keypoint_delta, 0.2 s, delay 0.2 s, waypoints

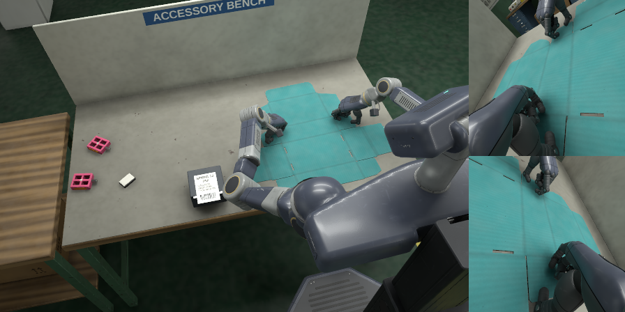R 371 1173 1045, -1 100 1, -94 -1 34, 22, tips 16 21 106, 17 72 107, 6 44 74, -10 40 66, -21 39 59. L 89 1173 980, 1 100 1, -69 1 -72, 21, tips 16 -21 106, 17 -71 107, 6 -43 74, -10 -40 66, -22 -39 59. Base. Camera 1172, -5 79 61, 100 6 0

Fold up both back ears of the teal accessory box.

R518507504505500498497501501t499497501i499501502m500500500r500500500l500500500 L516506503498499496504499503t503501502i499494503m500500500r500500500l500500500 B499500500
